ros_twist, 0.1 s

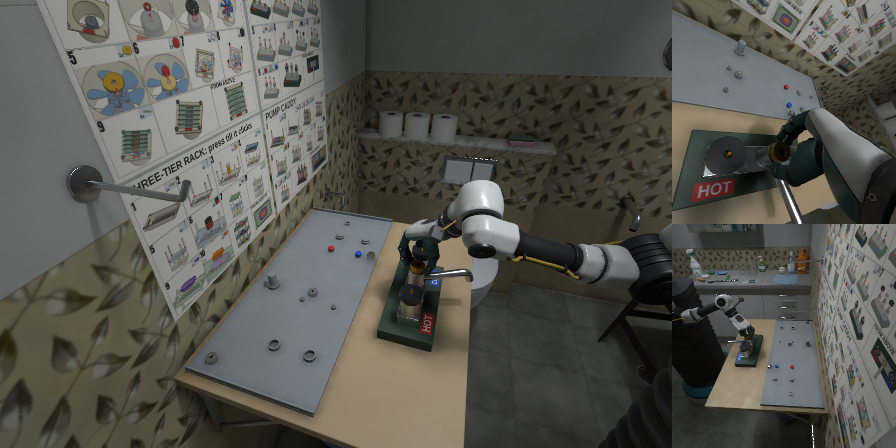R 489 -371 128, -1 0 -100, 72 -70 0, 34, tips 14 22 124, 24 71 125, 6 71 125, -10 42 60, -22 40 54. Base. Camera 603 241 638, 10 -83 -55, -100 -9 -3

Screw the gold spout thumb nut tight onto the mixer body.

twist: {linear: {x: 0.002, y: -0.005, z: 0.000}, angular: {x: -0.03, y: -0.01, z: 2.01}}
gripper: {position: 0.034}
thumb: {thumb_x: 0.000, thumb_y: 0.000, thumb_z: 0.000}
index: {index_x: 0.000, index_y: 0.000, index_z: 0.000}
middle: {middle_x: 0.000, middle_y: 0.000, middle_z: 0.000}
ring: {ring_x: 0.000, ring_y: -0.003, ring_z: 0.014}
little: {little_x: 0.002, little_y: 0.006, little_z: 0.010}
cmd_vel: {linear: {x: 0.000, y: 0.000}, angular: {z: 0.00}}
